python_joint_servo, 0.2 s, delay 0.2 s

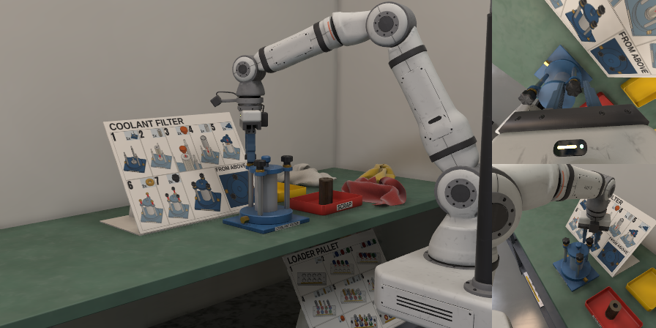R joints -20 20 91 0 69 148, 558 186 168, -1 1 -100, 78 -62 -1, 36. Torso joints 415. Camera -603 1277 401, 72 -67 -16, -68 -73 -1
arm.servo_j([-0.354, 0.350, 1.584, 0.008, 1.211, 2.591])
arm.gripper.move(0.036)
torso.move(0.415)

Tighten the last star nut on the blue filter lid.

arm.servo_j([-0.353, 0.352, 1.581, 0.010, 1.214, 1.619])
